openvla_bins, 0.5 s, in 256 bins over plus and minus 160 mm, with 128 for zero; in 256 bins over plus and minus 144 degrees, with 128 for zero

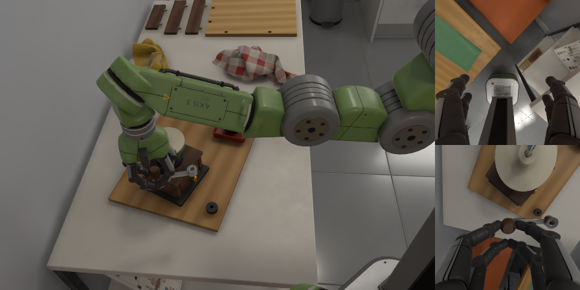R -133 69 816, 5 66 75, 98 -17 8, 18, tips 19 -16 146, 18 18 146, -18 5 145, -18 -4 145. L 124 353 592, 7 65 76, -60 -58 56, 126, tips 18 74 147, 18 -74 147, -18 -74 147, -18 74 147. Base. Camera 832, -7 -65 -76

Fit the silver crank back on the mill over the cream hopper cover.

91 70 127 127 119 118 7 128 128 128 128 128 128 128 128 128 128 128 128 128 128 128 128 128 128 255 128 128 128 128 128 128 128 128 128 128 128 128 128 128 128
